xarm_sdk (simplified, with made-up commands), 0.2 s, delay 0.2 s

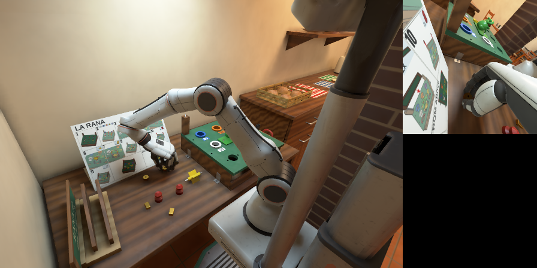R 558 150 23, 0 -1 -100, -50 -87 1, 16, tips 22 47 176, 33 83 178, 9 84 178, -14 58 84, -30 58 76. Base. Camera -142 527 705, 64 -56 -52, -63 -77 5
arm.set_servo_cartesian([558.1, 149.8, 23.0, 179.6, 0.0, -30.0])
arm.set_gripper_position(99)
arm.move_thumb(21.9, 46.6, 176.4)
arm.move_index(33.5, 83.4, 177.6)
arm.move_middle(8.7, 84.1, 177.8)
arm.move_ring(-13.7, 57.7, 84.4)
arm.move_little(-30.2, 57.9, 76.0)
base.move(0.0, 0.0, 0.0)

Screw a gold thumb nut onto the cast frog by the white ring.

arm.set_servo_cartesian([552.5, 130.9, 53.8, 180.0, 0.1, -32.5])
arm.set_gripper_position(5)
arm.move_thumb(23.5, 64.6, 170.7)
arm.move_index(32.0, 75.4, 174.8)
arm.move_middle(7.9, 75.6, 174.4)
arm.move_ring(-14.7, 58.7, 80.4)
arm.move_little(-30.2, 58.9, 73.0)
base.move(0.2, 0.0, 0.0)
